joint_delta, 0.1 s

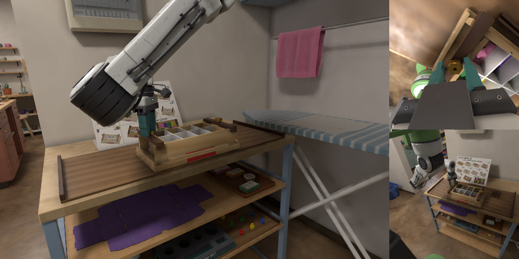R joints -84 48 91 114 -51 -105 -67, 677 103 960, 0 0 -100, 67 -74 0, 39. Torso joints 568. Base. Camera -55 347 1162, 83 -49 -26, -52 -86 -5

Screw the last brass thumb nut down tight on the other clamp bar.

R486430455512559444263500 B500500500
